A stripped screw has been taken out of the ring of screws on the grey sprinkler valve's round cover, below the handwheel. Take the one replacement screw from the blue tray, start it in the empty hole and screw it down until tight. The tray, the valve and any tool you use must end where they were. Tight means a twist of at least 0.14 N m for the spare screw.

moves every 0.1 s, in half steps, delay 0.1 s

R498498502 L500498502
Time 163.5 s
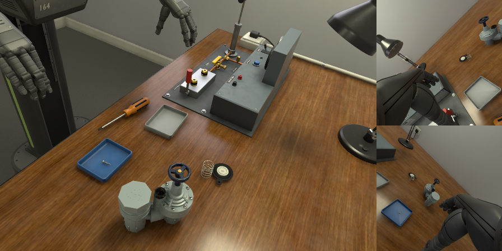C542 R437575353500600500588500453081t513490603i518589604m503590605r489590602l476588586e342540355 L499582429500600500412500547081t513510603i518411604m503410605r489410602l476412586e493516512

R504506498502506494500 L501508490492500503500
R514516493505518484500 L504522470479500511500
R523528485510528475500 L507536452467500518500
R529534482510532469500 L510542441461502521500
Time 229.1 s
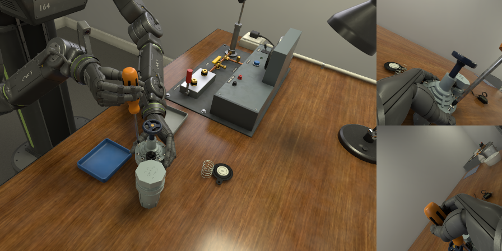C542 R486580362600503492492497400011t514528603i519552604m506551605r492536547l482535543e383625393 L493624357463531413408501539072t512500605i518412605m503421606r489421603l477423590e474601477

R505500508502552498500e565502544
hold
Rt498519493
hold
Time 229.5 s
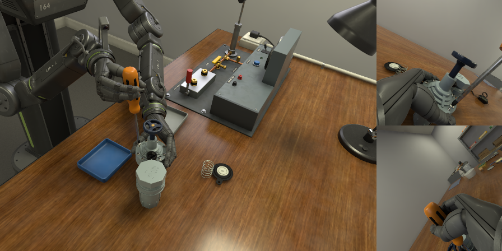C542 R486580361594504467467498406011t514528603i519552604m506551605r492537547l482535543e393626401 L493624357463531412408501539072t512500605i518412604m503421606r489421603l477423590e474601477

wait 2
R504496504
R504494504t498514495i499493498m499491496
R504494504498500498500t499505499i500498500m499497499 Lt503481501r501502500
Rt500499500i500501500m500501500
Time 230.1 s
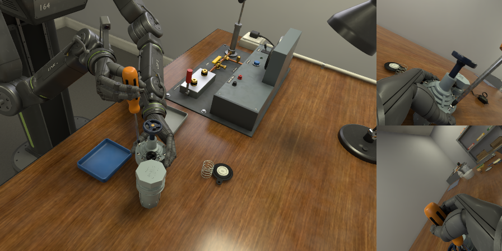C542 R485579361594504466466499406011t514528603i519552604m506551605r492537547l482535543e394626402 L493624357463531412408501539072t512500605i518412605m503421606r489421603l477423590e474601477

Ri500501500m500501500
Rt500499500i500502500m500502500
Rt500498500i500502500m500502500
Ri500502500
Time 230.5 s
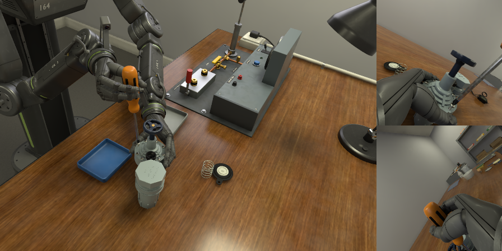C542 R486579361594503465465498406015t514526604i520554605m506553605r492537547l482535543e394626402 L493624357463531413408501540072t515501605i518412605m503421606r490421603l477423590e474601477

Lt499481501
R502496504500496500500i500499500
R508496501502474506500t500499500i500499500m500503500r500499502l500499502e475490448 Lt497481501
R512498497501450510500t499498500i500500501e450476409
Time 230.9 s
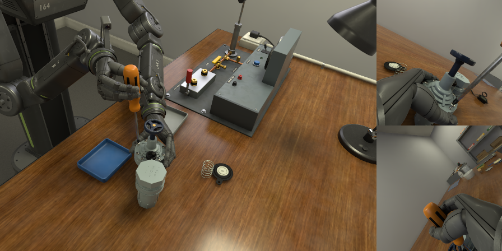C542 R486579362594503466466498406018t514524604i520556605m506555605r492537547l482535543e395626402 L493624357463531413408500540072t515501605i518412605m503421606r490422603l477423590e474601477

R510498497499430510500i500501500r500499502e420462379
R504498498497420508500i500501500r500498503l501498503
R500496502496416504500r500498503
R498496502496414502500i500501500
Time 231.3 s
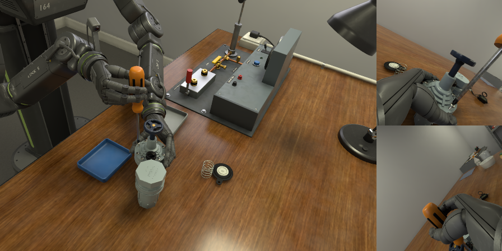C542 R488579362600508496497497400022t513523604i520556605m506557606r492535550l482534545e385621386 L493624357463531413408500539072t514501605i518412605m503421606r490422603l477423590e474601477

R498496504498414502500m499500500r500500502l500500501 Lt497481501
R498496502498418502500r500500502l500500501e417342360
R494494500500434500500l500500501
R494496496500450500500t500500501l500500501
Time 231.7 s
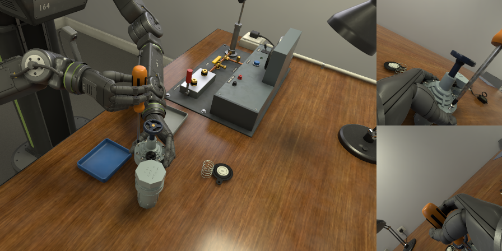C542 R489579364590509542543495410023t513522604i520557605m505557606r492534553l482533547e370604365 L493624357463531413408500540072t513501605i518412605m503421606r490422603l477423590e474601477

R494496496500462500500
R496498498498466500500
R498498500498468500500
R498498496498470500500
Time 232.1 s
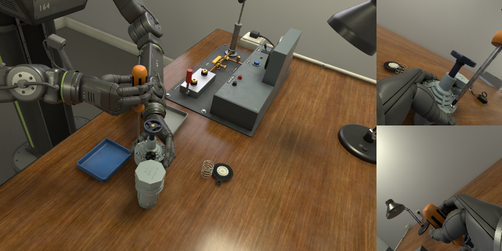C542 R488579365576509564565495424023t513522605i520557605m505557606r492534553l482533548e366584352 L493624357463531413408500540072t513501605i518412605m503421606r490421603l477423590e474601477

R495498492500472500500
R493498490500474502500t500500499
R492498493498472502500
R496500500498470504500
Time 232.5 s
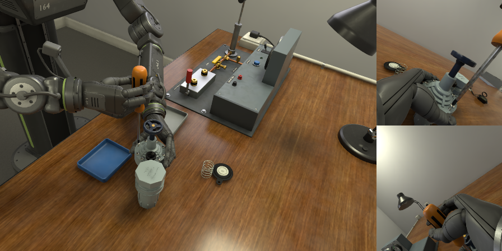C542 R488579364565509576576495435023t513522605i520557605m505557606r492534553l482533548e368565346 L493624357463531413408500540072t513501605i518412605m503421606r490421603l477423590e474601477

R498500502498464502500
R500502502496448502500r500500501l500500501
R500502502496434502500
R502502502496422504500r500500501
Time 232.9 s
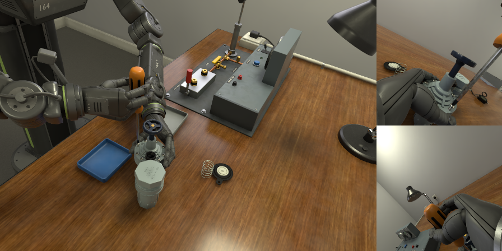C542 R486579364549509587587494451023t513522604i520557605m505557606r492534554l482533549e374558345 L492624357463531413408500540072t513501605i518412605m503421606r490421603l477423590e474601477

R500500502496426504500r500500501
R498498504496448504500
R498498504498472502500
Rl501500501
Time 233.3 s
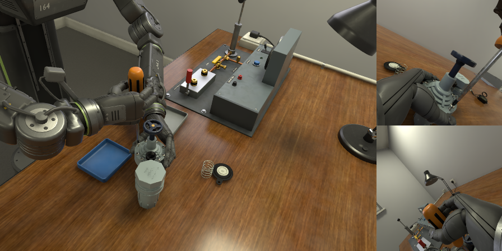C542 R486579364512512599599495488023t513522604i520557605m505557606r492534555l482533549e390555346 L493624357463531413408500539072t513501605i518412605m503421606r490421603l477423590e474601477

R498498504t500502501i500497501m500495500
Rt500503501i500496501m500494500
Rt500504500i500496500
Rt500505500i500493500m500494500
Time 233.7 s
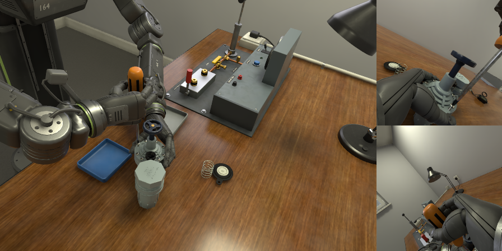C542 R485579364508512599600495493020t513523605i520555606m505554606r492534555l482533550e392555347 L493624357463531413408500540072t513501605i518412605m503421606r490421603l477423590e474601478

Rt500501500i500493500m500498500
Rt500507498i500496499m500496498
Rt501517494i499493496m500494496r500500498l500500498
Rt503527490i498490495m499491495
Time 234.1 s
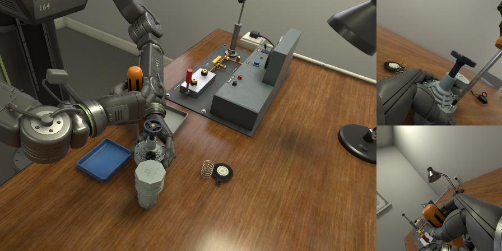C542 R485579365508512599600495493016t513522605i520551607m505551606r492534555l483533550e392555347 L493624357463531413408500540072t513501605i518412605m503421606r490421603l477423590e474601478

Rt503524491i498489496m499490495r500500497
R500502502t502521492m499489495l501500498
R500504502500506498500r500500498
R500504502500522498500i498489496r500500498l501500498e470496494
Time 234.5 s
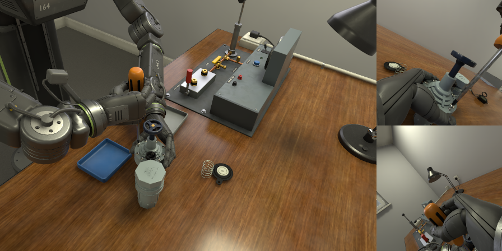C542 R485579364508512599600495493011t513528603i520551605m505551605r492534553l482533548e392555347 L493624357463531413408500540072t513501605i518412605m503421606r490421603l477423590e474601478

R498502504502540500500r500500498l500500498
R498502504502552500500
R498500504502558500500r500500498l500500498
R498500504502560498500
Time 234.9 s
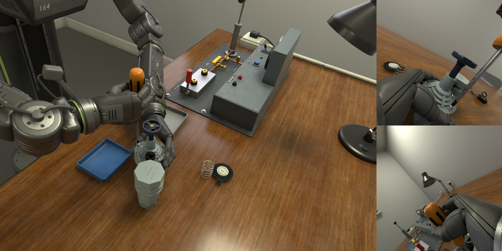C542 R486580365524511596597495476011t514528603i520551605m505550605r492534550l483533546e384555346 L492624357463531413408501540072t511501605i518412605m503421606r490421603l477423590e474601478

R498500504502560498500
R498500502502560500500r499501498l500501499
R500500504502556500500
R501500508502544502500 Lt501481501
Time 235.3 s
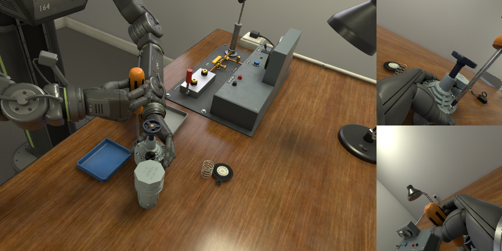C542 R487579364555510583584494446011t514528603i520551605m505550605r492534549l483533544e372559345 L493624357463531413408501540072t511501605i518412605m503421606r490421603l477423590e474601478

R501500514500530502500
R503498518500520500500e485642541
R496500504502520500500r500501499l500501499e488660559
R492502493502522498500
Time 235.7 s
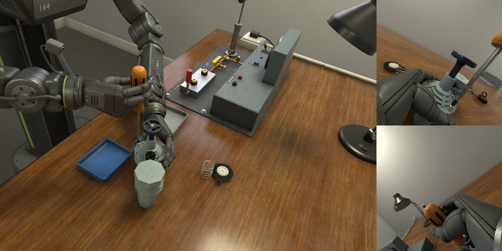C542 R488579366570511570571495430011t513527603i520551605m505550605r491535548l482534544e367574349 L493624357462531413408501540072t512501605i518412605m503421606r490421603l477423590e474601478

R489504487504530498500
R494502494504542498500 L500500502
R498502496504552498500
R500502496504560496500
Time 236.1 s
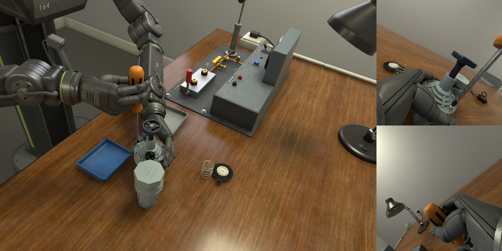C542 R487580365579511560561495421011t513527603i520550605m505550605r491536547l482535543e367597360 L492624357462531413408501540072t512501605i518412605m503421606r490421603l477423590e474601477

R500500496504564496500
R500500498504566496500 Lt502481501
R502500500504564498500e589580642
R502500500504564498500e584556624
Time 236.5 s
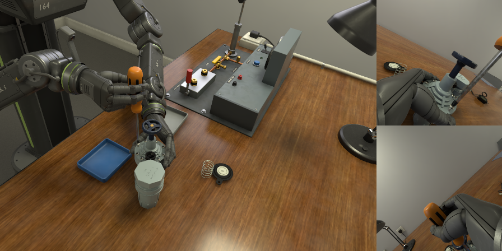C542 R487580363594509532532496405010t513528603i520550605m505550605r491536547l482535543e377619381 L493624357463531413408501540072t512501605i518412605m503421606r490421603l477423590e474601477

R504500502504562498500e574534599
R504500504502562498500t500520493r500501500e567518574
R506500506502562498500e563506554
R506500506502562496500e562500540
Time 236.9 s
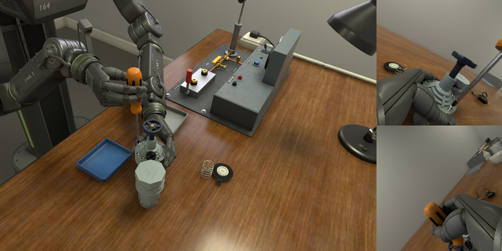C542 R487580362600509498499497400010t514528603i520550605m505550605r491536547l482535543e388626398 L493624357463531413408501539072t512501605i518412605m503421606r490421603l477423590e474601477

R506498506502554496500
R504498506500538496500
Re525498514
Lt503481501m499515498
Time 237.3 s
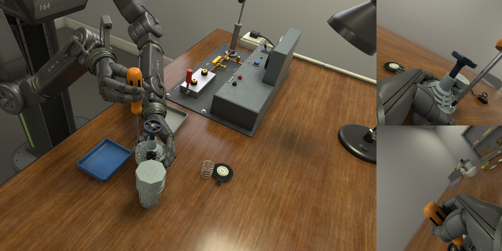C542 R487580361595509469469499405010t514528603i520551605m505550605r492536547l482535543e397626405 L493624357463531412408501539072t512501605i518412605m503421606r490421603l477423590e474601477

hold
hold
R506496504
R506492506t499514495i498492497m500492496
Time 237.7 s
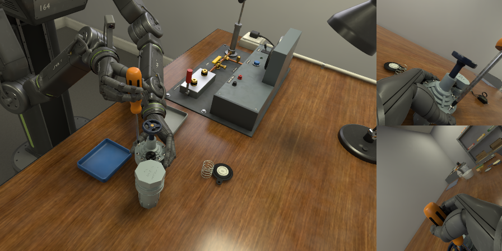C542 R487580361593508465465499406010t514528603i520551605m505550605r492536547l482535543e398626405 L493624357463531412408501539072t512501605i518412605m503421606r490421603l477423590e474601477

Rt500505499i499497499m500497499
Rt500499500i500501500m500501500
hold
Rt500499500i500502500m500502500
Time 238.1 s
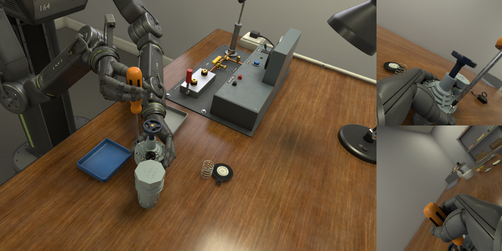C542 R487580361593509465465499406013t514527604i520552605m505551605r492537547l482535543e398626405 L493624357463531413408501540072t513501605i518412605m503421606r490421603l477423590e474601477

Rt500498500i500502500m500502500
Rt500497500i500503500m500503500
Lt499481501
Rt500499500m500503500r500499502l500500501
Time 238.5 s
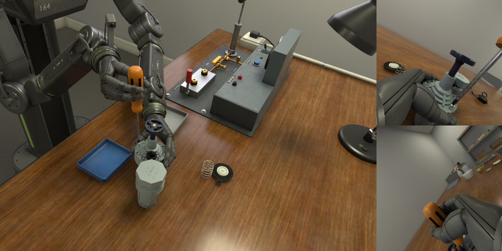C542 R488579361594508466465499406017t514524604i520554605m505554605r492537547l482535543e399626405 L493624357463531413408501539072t515501605i518412605m503422606r490422603l477423590e474601477

Rt499499501i500501501l500499503 Lt497481501m500514499
R500498502500496500500r500497504
R500498500498474500500i500501500r500499504l501499504e463494452
R498500498498450502500t500499500l500500503
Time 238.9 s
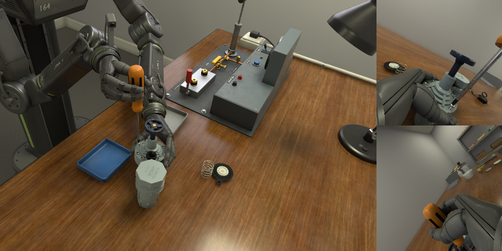C542 R488579361594508466466499406022t513522604i520556606m505557605r492535549l482534545e399626405 L493624357463531413408500539072t514501605i518412605m503422607r490422603l477423590e474601477

R496500496496430502500r500500503e400474379
R496498498496420502500l500500501 Lt497481501m501514498
R496498502496416500500l500500501
R498496504498414500500r500500502
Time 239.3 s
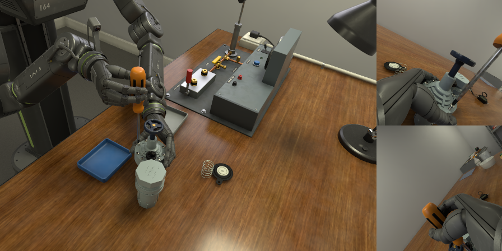C542 R488579362600508496497497400023t513522604i520557605m505557605r492534553l482534548e386623390 L493624357463531413408500539072t513501605i518412605m503421607r490422603l477423590e474601477

R496498504498414502500l500500501e396372345
R496496502498418502500
R494496498498434502500e434336371
R494494494500452500500
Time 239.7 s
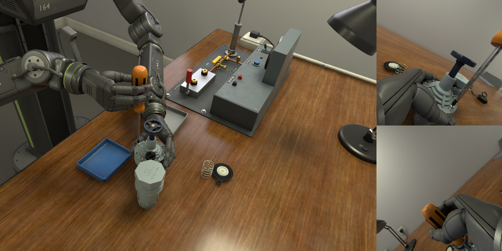C542 R488580364590509542543495410023t513521604i520557605m505557605r492534555l481534549e370606366 L493624357463531413408500540072t513501605i518412605m503421607r490422603l477423590e474601477

R494496494500464500500
R496498498500470500500
R500498502498472500500
R498498498498474502500
